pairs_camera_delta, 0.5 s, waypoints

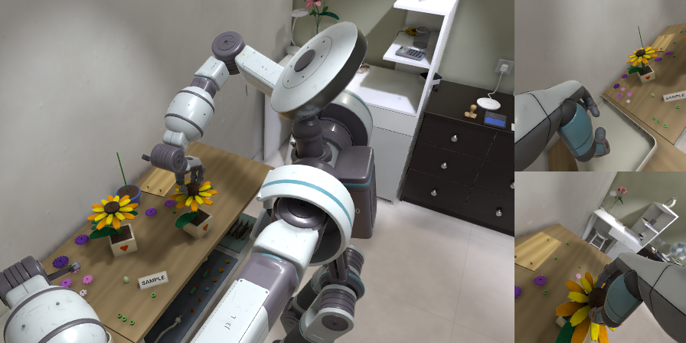R -249 52 1543, 0 76 65, 48 -57 67, 45, tips 21 23 153, 33 88 154, 9 89 154. L -531 328 1040, 0 77 64, 67 47 -57, 14, tips 24 -34 133, 26 -82 135, 9 -54 93. Base. Camera 1271, 0 -77 -64

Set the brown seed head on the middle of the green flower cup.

R: position x=+3 y=+2 z=+5 grip=-15 thumb thumb_x=+1 thumb_y=+10 thumb_z=-1 index index_x=+0 index_y=-5 index_z=-1 middle middle_x=+0 middle_y=-5 middle_z=-1 | L: position x=+0 y=+0 z=+0 thumb thumb_x=+0 thumb_y=+0 thumb_z=+0 index index_x=+0 index_y=+0 index_z=+0 middle middle_x=+0 middle_y=+0 middle_z=+0 | base forward=+0 left=+0 turn_left=+0.0
